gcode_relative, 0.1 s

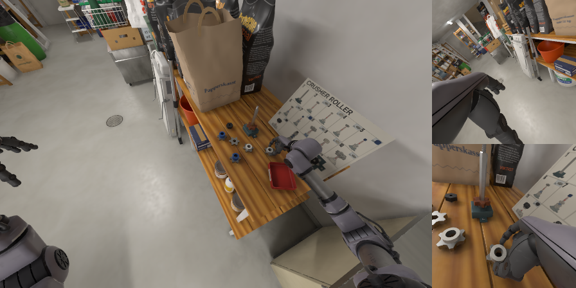R 494 -447 26, 15 31 -94, 82 -57 -6, 24, tips 15 20 124, 23 75 126, 5 43 74, -11 40 65, -27 38 59. L 592 424 310, 0 0 -100, -100 0 0, 96, tips 15 12 123, 26 -105 124, 5 -106 125, -16 -106 122, -40 -102 103. Base. Camera 226 -25 682, 52 -20 -83, -36 -93 0

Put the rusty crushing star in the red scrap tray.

T1 G91 G1 X0.0 Y0.0 Z0.0 A0.0 B0.0 C0.0 S7.8
T1 M100 (thumb) 0.3 2.8 -0.5
T1 M100 (index) -0.1 -2.6 -0.4
